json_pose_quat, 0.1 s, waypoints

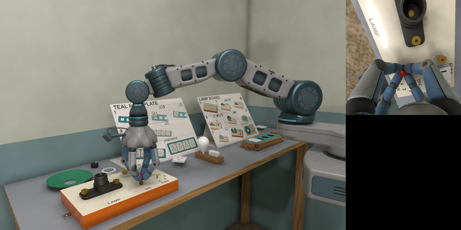R 589 356 75, 0 0 -100, 31 -95 0, 13, tips 0 -16 156, 17 0 156, 0 16 156, -16 0 156. Base. Camera 66 861 374, 60 -78 -15, -79 -61 -2
{"arm": {"position": [0.589, 0.356, 0.075], "rotation": [0.000, -0.987, -0.159, 0.000], "gripper": 0.013, "thumb": [0.000, -0.016, 0.156], "index": [0.017, 0.000, 0.156], "middle": [0.000, 0.016, 0.156], "ring": [-0.016, 0.000, 0.156]}, "base": [0.000, 0.000, 0.000]}

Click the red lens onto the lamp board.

{"arm": {"position": [0.589, 0.356, 0.062], "rotation": [-0.005, -0.987, -0.159, -0.001], "gripper": 0.000, "thumb": [0.000, -0.003, 0.149], "index": [-0.004, 0.000, 0.145], "middle": [0.000, -0.005, 0.144], "ring": [0.005, 0.000, 0.144]}, "base": [0.000, 0.000, 0.001]}
